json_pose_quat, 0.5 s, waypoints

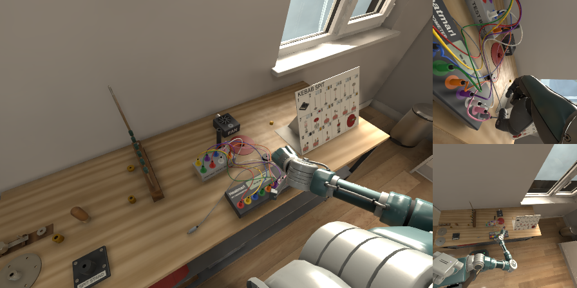R 359 -498 113, 2 -62 -79, 100 4 -1, 15, tips 17 26 106, 17 68 108, 6 43 75, -10 41 66, -22 39 59. Base. Camera 118 -46 740, 57 -33 -76, -51 -86 0
{"arm": {"position": [0.359, -0.498, 0.113], "rotation": [0.233, 0.655, 0.681, -0.230], "gripper": 0.015, "thumb": [0.017, 0.026, 0.106], "index": [0.017, 0.068, 0.108], "middle": [0.006, 0.043, 0.075], "ring": [-0.010, 0.041, 0.066], "little": [-0.022, 0.039, 0.059]}, "base": [0.000, 0.000, 0.000]}

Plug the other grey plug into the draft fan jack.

{"arm": {"position": [0.393, -0.345, 0.140], "rotation": [0.054, 0.672, 0.736, -0.063], "thumb": [0.017, 0.025, 0.106], "index": [0.017, 0.069, 0.107], "middle": [0.007, 0.043, 0.075], "little": [-0.021, 0.039, 0.059]}}
